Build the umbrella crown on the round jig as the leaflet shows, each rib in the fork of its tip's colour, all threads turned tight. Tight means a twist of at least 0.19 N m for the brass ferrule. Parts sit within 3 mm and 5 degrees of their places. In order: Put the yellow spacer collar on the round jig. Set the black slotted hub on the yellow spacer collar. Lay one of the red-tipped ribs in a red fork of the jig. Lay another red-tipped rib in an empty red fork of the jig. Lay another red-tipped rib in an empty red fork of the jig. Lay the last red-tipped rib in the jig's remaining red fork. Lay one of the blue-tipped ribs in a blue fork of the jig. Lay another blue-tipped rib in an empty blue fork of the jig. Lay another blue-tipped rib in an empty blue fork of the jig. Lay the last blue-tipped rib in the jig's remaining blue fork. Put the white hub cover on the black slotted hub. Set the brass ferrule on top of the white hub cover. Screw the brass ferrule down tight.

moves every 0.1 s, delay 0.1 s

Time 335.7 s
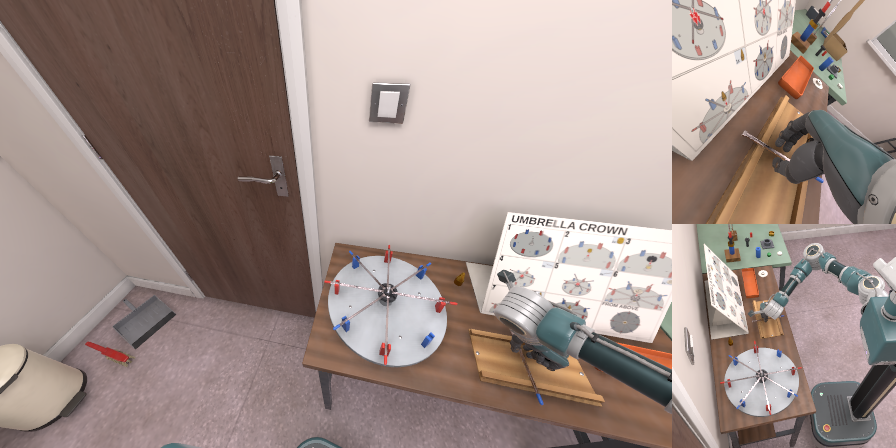C542 R616652302500600500599500484015t515532624i524562625m506562625r490540566l479539560e622572236

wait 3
Rt500502500i500498500m500497500
Rt500504500i500495500m500495500
Rm500495500
Rt500504500i500495500m500495500
Rt500504500i500495500m500495500
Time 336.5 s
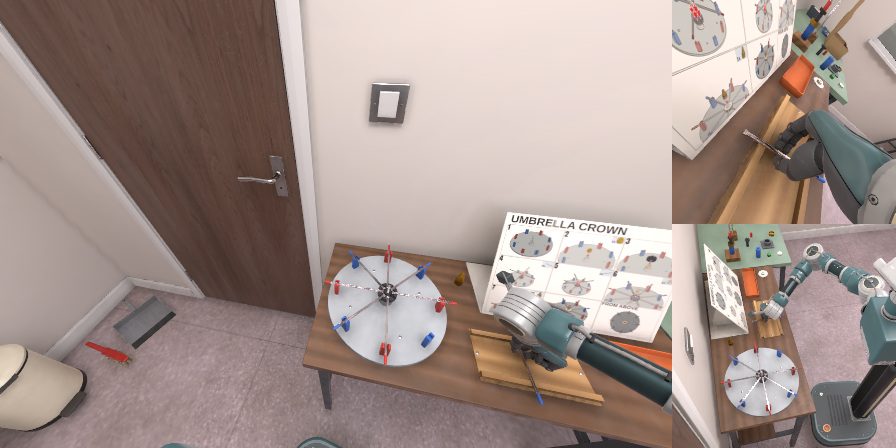C542 R616653302500600500599500484007t515535624i524557625m506557626r490540566l479539560e622572237

R499500500i500495500m500495500
Rt499500500i500495500m500499499
Rt500506498i499498499m500497498r500500499l500500499
Rt501513495i499496497m500495496r500500497l500500498
Rt502518493i498494496m500493496l500500497
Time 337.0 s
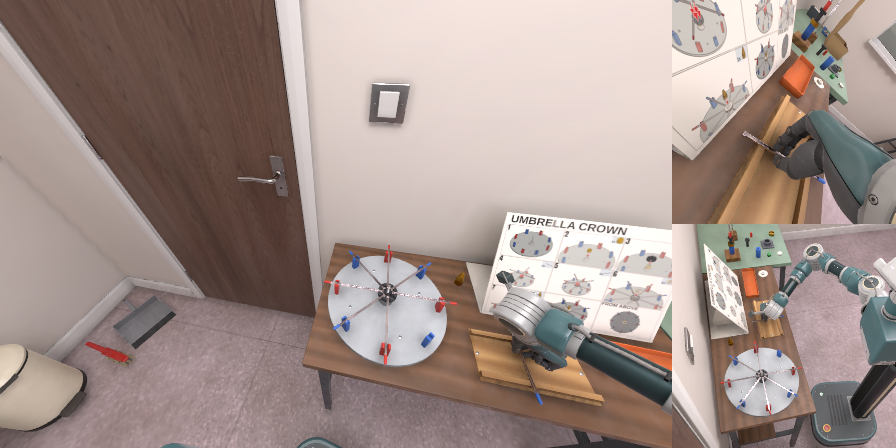C542 R616653302500600500599500484002t515537624i524553626m506554625r490540566l479539559e622572237

R499498499r500500497
R499493499i498492497m499492497r500500497l501501497
R499486499t502515495
R499474500r499500497l501501498
R497463500r499500497l500500498
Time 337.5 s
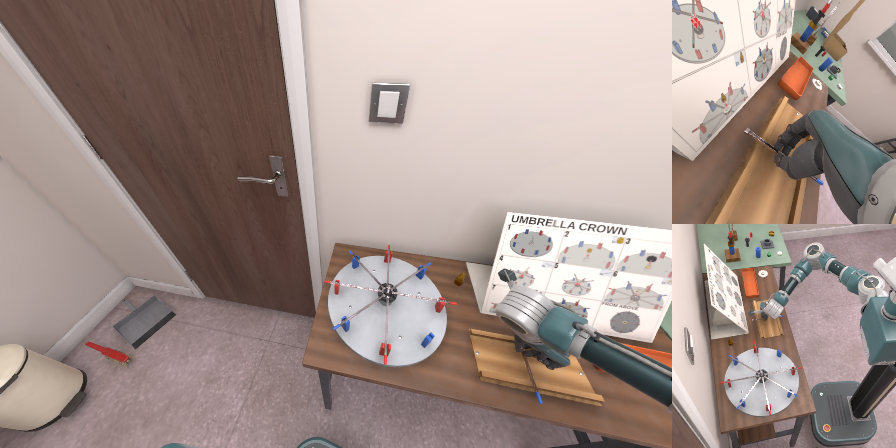C542 R616649302500600500599500484000t515539624i523554625m506554625r491540561l479540555e622572236

R487453502500497500500
R474451506500492500500r500501497l500500498e502482503
R456465512500486499500
R442484516500481499500
R433497519499479500500r500501499l500501499
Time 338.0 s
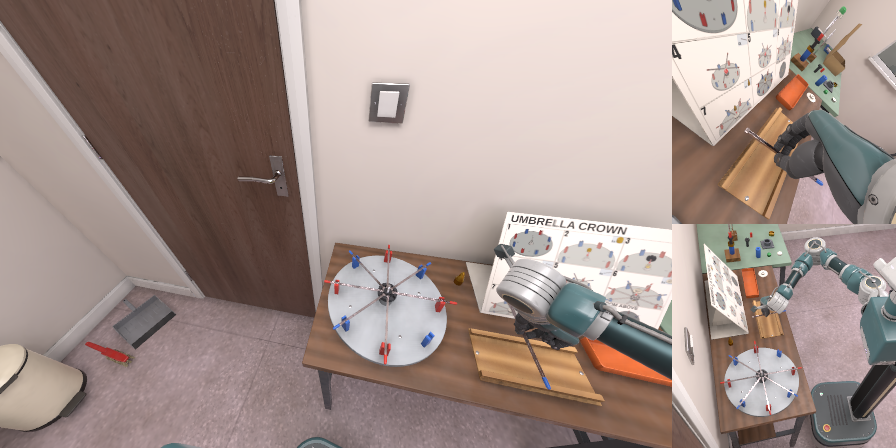C542 R604630306500600500600500498000t515539624i523554625m506553625r490541557l479540552e623565237

R432499519500479500500e485507541
R432500519500479500500e482506543
R432500519500478500500r500501499l500501499e479504544
R432501518500478500500e475506544
R434501518500479500500e473506542
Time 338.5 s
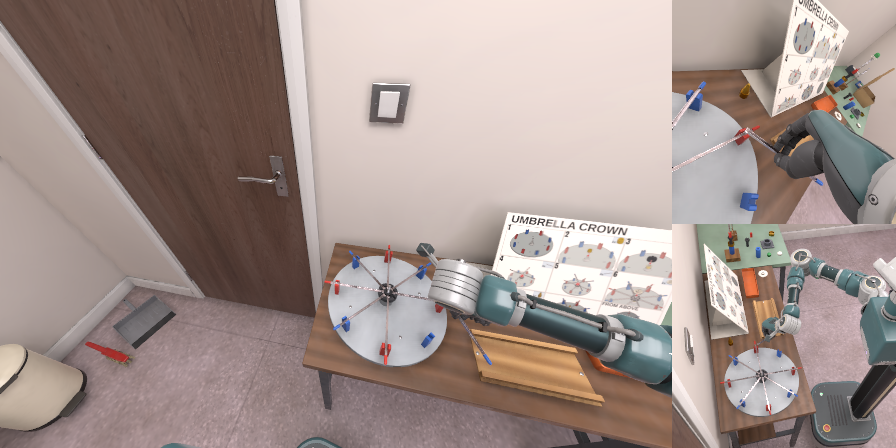C542 R571630315501600500594499535000t515539624i523554625m506553625r490542556l478542551e615568258

R443509515500482500500e474509535
R456517512500486500500e477512526
R475521506500492501500e486512513
R490518503
R498512500
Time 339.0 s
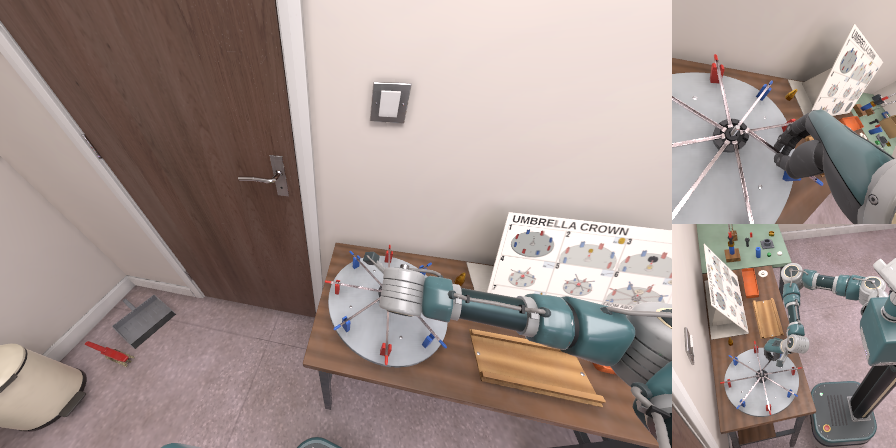C542 R549636321500600500583500556000t515539624i523554625m506553625r490542556l478542551e603572274

hold
hold
hold
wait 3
R499503498499497499500
R499507498499494498500
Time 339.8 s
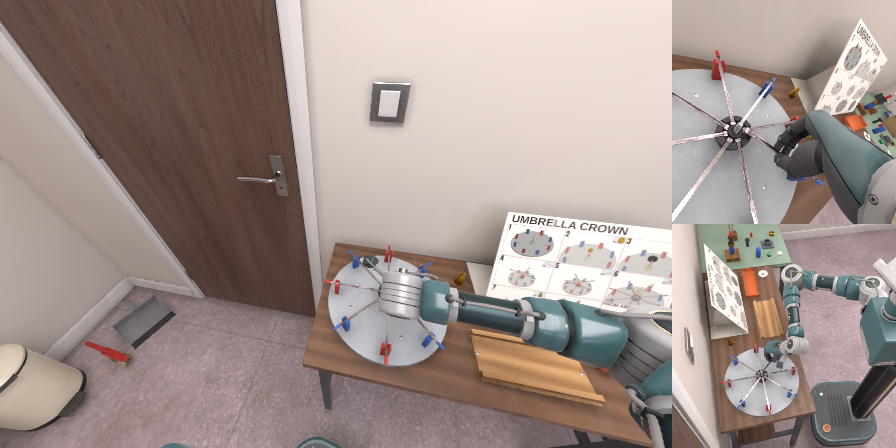C542 R549638321500600500583500556000t515539624i523554625m506553625r490542556l478542551e602574274

R500508499499495499500
R501506500
R501504501
R501504501
R500504501
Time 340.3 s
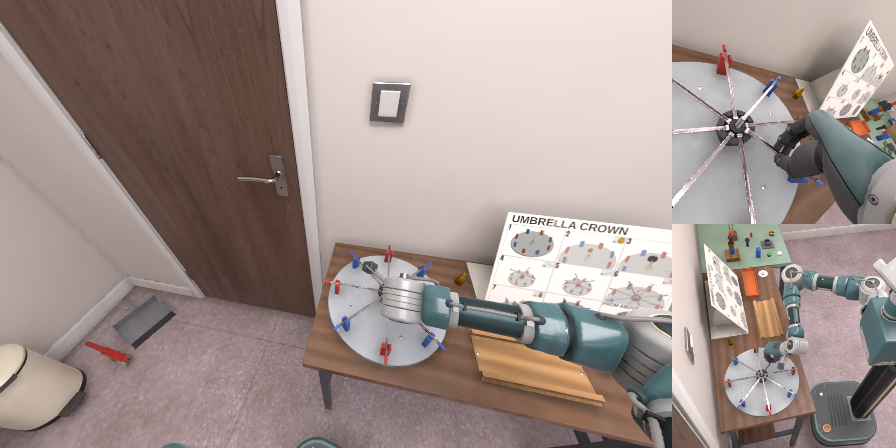C542 R550641321501600499579500561000t515539624i523554625m506553625r490542556l478542551e603575273

R501504500
R500504500
R499504499
R498503499
hold
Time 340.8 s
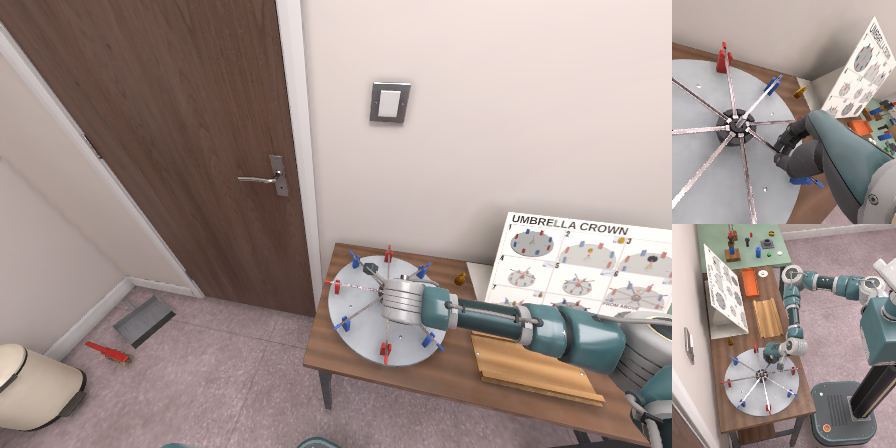C542 R550643321501600499579500561000t516538624i523554625m506553625r490542556l478542551e603576273

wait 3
Rt500508497i499496499m500496498
Rt500499500i500499500m500499500
Ri500501500m500501500
Rt500499500i500502500m500502500
Rt500499500i500503500m500503500
